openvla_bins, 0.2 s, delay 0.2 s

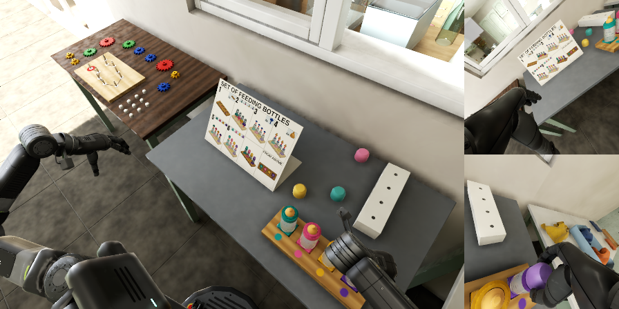R 371 311 731, 10 58 81, 99 -2 -10, 46, tips 13 12 124, 24 73 125, 6 73 124, -10 43 56, -22 41 51. L -392 24 873, 10 58 81, -72 60 -34, 96, tips 15 12 123, 21 -106 124, 4 -106 125, -13 -107 122, -28 -104 102. Base. Camera 974, -10 -58 -81

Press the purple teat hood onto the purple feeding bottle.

128 128 128 128 128 128 165 128 126 128 128 133 128 128 133 129 128 127 131 128 126 131 128 128 128 128 128 128 255 128 128 128 128 128 128 128 128 128 128 128 128 128 128 128 128 128 128
